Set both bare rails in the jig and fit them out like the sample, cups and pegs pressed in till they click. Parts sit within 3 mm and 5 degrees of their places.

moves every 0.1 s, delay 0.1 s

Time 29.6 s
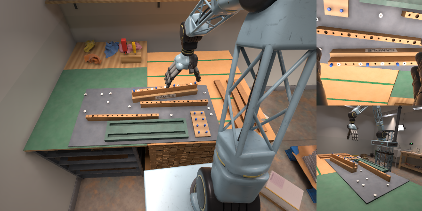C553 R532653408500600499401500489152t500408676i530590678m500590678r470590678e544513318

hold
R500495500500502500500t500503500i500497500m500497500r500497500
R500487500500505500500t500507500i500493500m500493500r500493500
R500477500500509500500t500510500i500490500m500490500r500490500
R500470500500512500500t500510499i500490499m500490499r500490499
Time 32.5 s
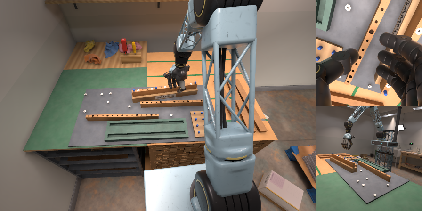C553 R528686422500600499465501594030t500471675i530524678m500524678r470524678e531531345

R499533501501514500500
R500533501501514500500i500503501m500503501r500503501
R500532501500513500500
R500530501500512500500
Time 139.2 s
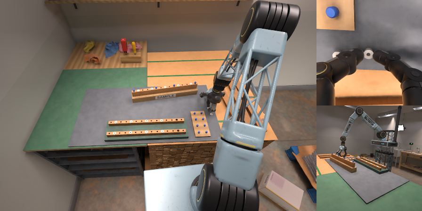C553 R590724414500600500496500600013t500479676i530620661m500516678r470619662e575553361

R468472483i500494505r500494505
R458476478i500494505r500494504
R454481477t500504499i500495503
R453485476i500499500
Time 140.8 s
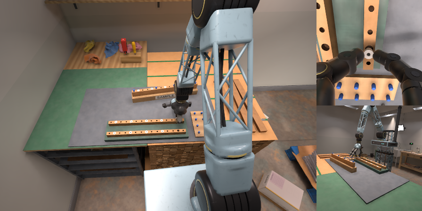C553 R529711382500600500496500600013t500480676i530610668m500516678r470611667e532532346

hold
hold
hold
hold
R500502500
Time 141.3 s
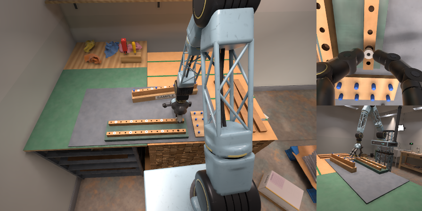C553 R529710382500600500496500600013t500480676i530610668m500516678r470611667e532532346

R500504501
R500505501
R500504500
R500504500
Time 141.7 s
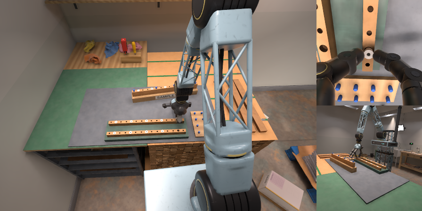C553 R529712383500600500496500600013t500480676i530610668m500516678r470611667e532533347

R500503500
R500502500
hold
hold
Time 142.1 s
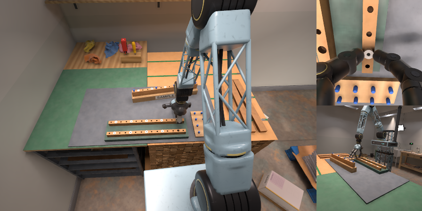C553 R529713383500600500496500600013t500480676i530610668m500516678r470611667e532534348

Rt500503499m500496499
R500501499t500501500m500499500
R500502499t500499500m500501500
hold
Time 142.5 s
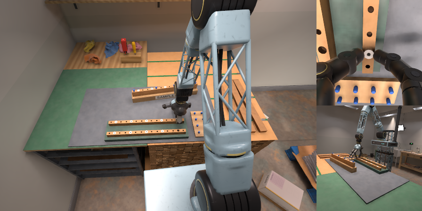C553 R529714382500600500496500600015t500479676i530610668m500517679r470611667e532534348

R500501500t500499500
R500500501t500498500m500501500
R500495502t500496500m500503500
R500490505t500495500i500505497m500507500r500505497
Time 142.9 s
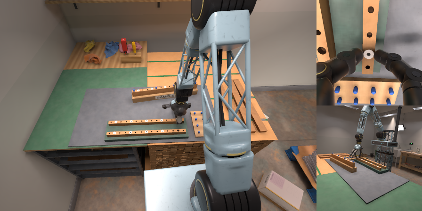C553 R529713383500600500496500600018t500477676i530610668m500518679r470611667e532534348

R499490511t500497499i500509494m500505499r500509494
R499494516t500499499i500510493r500510492
R499500514i500509493r500508494
R499504509t500501500i500506495r500505495
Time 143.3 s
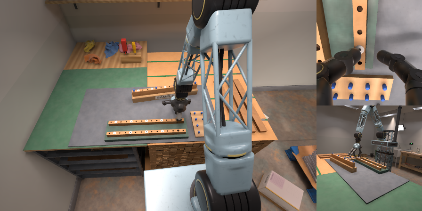C553 R528711388500600500496500600025t500475676i530621660m500523678r470622659e532533347

R500507503i500504497r500504497
R500508501
R500509500i500501499
R500510501
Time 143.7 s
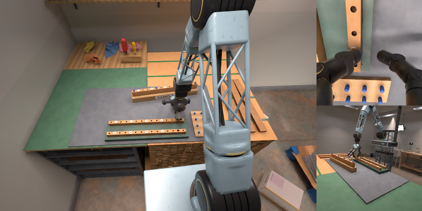C553 R528712389500600499496501600023t500476675i530624657m500523678r470625657e532535350

R500511501
Rt500498502i500504497
hold
Rt500497503i500503497
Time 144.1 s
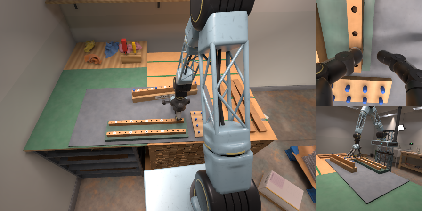C553 R528713389500600498496502600023t500477674i530624658m500523678r470625657e532536351

R500509501
R500504501t500496503
R501499501t500496503
R506493502t500496503
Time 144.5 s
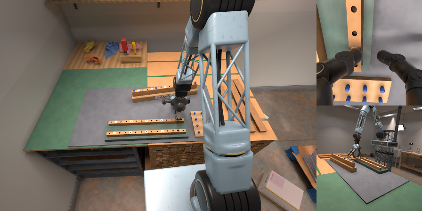C553 R528712389500600498496502600025t500475676i530625657m500523678r470625657e532535349

R515489502
R532491505t500501500
R547497509t500502498
R555503512
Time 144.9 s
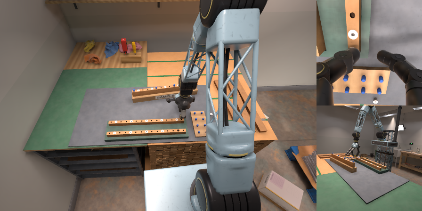C553 R543709392500600500496500600026t500474677i530625657m500523678r470625657e541533348

R557507511
R556509510
R556510510
R556512510
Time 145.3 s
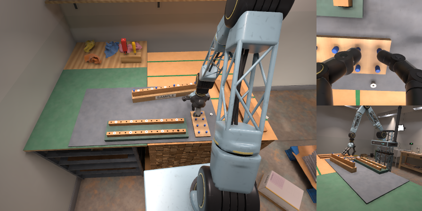C553 R567713396500600499496501600025t500475676i530625657m500523678r470625657e558537351

R555513510
R554513511
R551514510
R540514507
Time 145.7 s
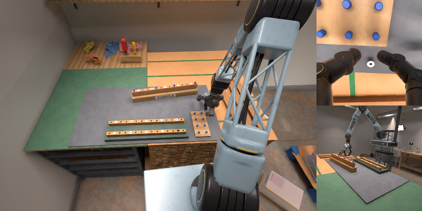C553 R586718400499600499496501600025t500475676i530625657m500523678r470625657e574544354

R525512504
R511507502
hold
hold
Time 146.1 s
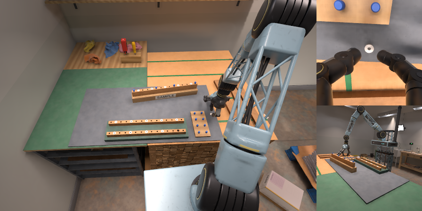C553 R593721401500600500496500600025t500475676i530625657m500523678r470625657e579548355

hold
R499506500
R499511500
R499513500
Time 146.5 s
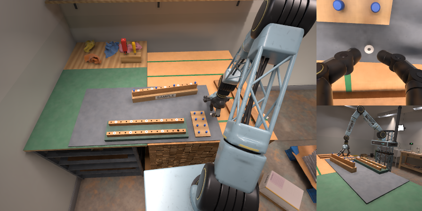C553 R593724401500600499496501600025t500475676i530625657m500523678r470625657e579549356

R500511500t500501500m500499500
R500508500t500505500m500496500
R500505500
Rt500505500m500496500
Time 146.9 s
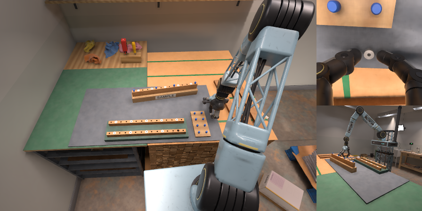C553 R593727401500600499496501600019t500477676i530625657m500520678r470625657e579552359

Rt500505500m500496500
Rt500505500m500496500
Rt500506500m500496500
R499500501m500495500
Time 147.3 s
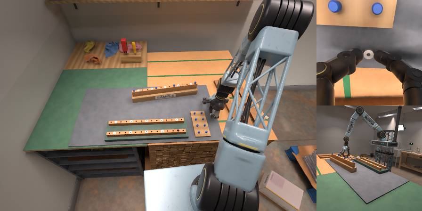C553 R593727401500600499496501600015t500479677i530625657m500517678r470625657e579552359

R497493500t500503499i500499501m500497499
R493484496t500503498i500494505m500495498r500497503
R480475487i500493506r500495504
R467472479i500492506r500494505
